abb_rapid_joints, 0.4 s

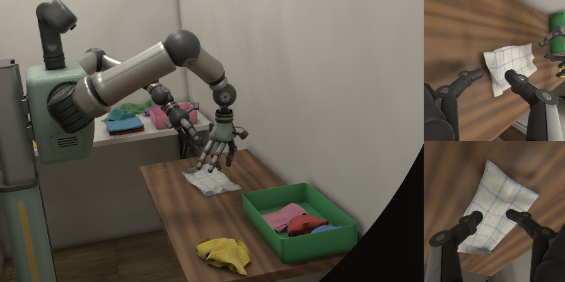R joints 118 20 -127 97 -60 28 -50, 532 -114 81, -10 3 -99, -82 -57 6, 33, tips 0 -26 145, 23 103 129, 0 25 146, -23 103 129. L joints 108 67 -122 126 -26 1 -131, 514 138 103, 36 -64 -68, -24 -77 60, 30, tips 0 25 145, 23 -102 129, 0 -23 147, -23 -100 132. Torso joints 649. Base. Camera -3 -1859 686, 27 92 -27, 95 -30 -9
T_ROB_R: MoveAbsJ [117.7,19.5,-127.1,96.6,-59.6,28.5,-50.1], vmax, fine, tool0;
T_ROB_R: g_MoveTo 33.3;
T_ROB_R: Set_thumb [0.0,-26.4,144.8];
T_ROB_R: Set_index [23.0,102.6,129.0];
T_ROB_R: Set_middle [0.0,24.7,146.3];
T_ROB_R: Set_ring [-23.0,102.5,128.9];
T_ROB_L: MoveAbsJ [108.2,67.0,-122.1,125.9,-26.3,1.0,-131.0], vmax, fine, tool0;
T_ROB_L: g_MoveTo 30.1;
T_ROB_L: Set_thumb [0.0,24.8,145.1];
T_ROB_L: Set_index [23.0,-102.4,128.9];
T_ROB_L: Set_middle [0.0,-23.0,146.6];
T_ROB_L: Set_ring [-23.0,-99.7,131.8];
Set_torso [648.8];
Set_base [0.0,0.0,0.0];

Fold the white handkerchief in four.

T_ROB_R: MoveAbsJ [118.2,17.1,-126.8,98.6,-57.6,26.7,-57.3], vmax, fine, tool0;
T_ROB_R: g_MoveTo 34.9;
T_ROB_R: Set_thumb [0.0,-26.6,144.8];
T_ROB_R: Set_middle [0.0,25.7,146.3];
T_ROB_R: Set_ring [-23.0,102.6,128.8];
T_ROB_L: MoveAbsJ [108.7,68.9,-120.2,123.5,-29.1,8.1,-118.6], vmax, fine, tool0;
T_ROB_L: g_MoveTo 30.4;
T_ROB_L: Set_thumb [0.0,25.0,145.1];
T_ROB_L: Set_index [23.0,-102.5,128.8];
T_ROB_L: Set_middle [0.0,-23.5,146.6];
T_ROB_L: Set_ring [-23.0,-103.6,127.9];
Set_base [0.1,0.1,0.0];
